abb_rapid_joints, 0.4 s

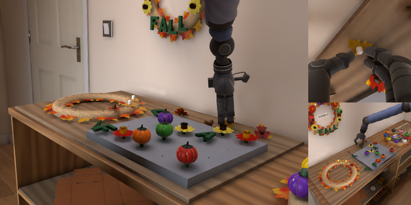R joints 95 29 -120 72 -50 2 -82, 1024 -252 51, 31 6 -95, -75 -60 -28, 19, tips 0 -21 177, 15 20 178, -15 20 178. Torso joints 749. Camera 22 -818 372, 72 65 -24, 67 -74 3
MoveAbsJ [95.2,29.3,-119.7,71.6,-50.1,2.2,-81.7], vmax, fine, tool0;
g_MoveTo 18.8;
Set_thumb [0.0,-21.3,176.7];
Set_index [15.2,19.9,177.9];
Set_middle [-15.2,20.1,178.3];
Set_torso [749.3];

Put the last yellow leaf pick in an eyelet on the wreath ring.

MoveAbsJ [95.2,29.3,-119.6,71.6,-50.0,2.1,-81.6], vmax, fine, tool0;
g_MoveTo 7.9;
Set_thumb [0.0,-16.3,176.7];
Set_index [15.2,14.9,177.9];
Set_middle [-15.2,13.4,178.4];
